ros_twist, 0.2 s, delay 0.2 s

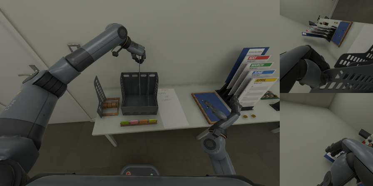R 412 -393 374, 99 3 15, -1 -95 30, 96, tips 17 -13 122, 29 106 123, 6 107 125, -18 107 121. L 695 10 428, 41 -8 -91, 8 100 -5, 0, tips 17 -41 123, 24 -55 124, 6 -53 125, -14 -43 57. Base. Head 1 48. Camera 129 1 743, 67 1 -74, 1 -100 0

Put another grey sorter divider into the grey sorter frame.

right_twist: {linear: {x: 0.000, y: 0.000, z: 0.000}, angular: {x: 0.00, y: 0.00, z: 0.00}}
right_gripper: {position: 0.096}
right_thumb: {thumb_x: 0.000, thumb_y: 0.000, thumb_z: 0.000}
right_index: {index_x: 0.000, index_y: 0.000, index_z: 0.000}
right_middle: {middle_x: 0.000, middle_y: 0.000, middle_z: 0.000}
right_ring: {ring_x: 0.000, ring_y: 0.000, ring_z: 0.000}
left_twist: {linear: {x: 0.001, y: 0.000, z: -0.025}, angular: {x: 0.00, y: -0.04, z: 0.00}}
left_gripper: {position: 0.000}
left_thumb: {thumb_x: 0.000, thumb_y: 0.000, thumb_z: 0.000}
left_index: {index_x: 0.000, index_y: 0.000, index_z: 0.000}
left_middle: {middle_x: 0.000, middle_y: 0.000, middle_z: 0.000}
left_ring: {ring_x: 0.000, ring_y: 0.000, ring_z: 0.000}
cmd_vel: {linear: {x: 0.000, y: 0.000}, angular: {z: 0.00}}
head: {pan: 0.00, tilt: 0.00}
